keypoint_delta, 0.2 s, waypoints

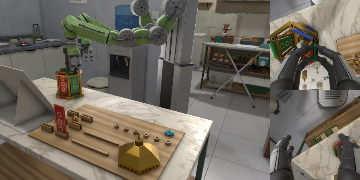R -338 314 1465, 0 100 0, 44 0 -90, 126, tips 18 -74 147, 18 74 147, -18 74 147, -18 -74 147. L -343 326 1146, 0 100 0, 66 0 -75, 0, tips 19 6 146, 18 -8 146, -18 -8 146, -18 7 146. Base. Camera 1315, 1 35 94, 100 -3 0

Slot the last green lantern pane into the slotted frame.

R500500500500500500500500500 L500506500500500499500499500t500482490i499527484m499519491r500483492
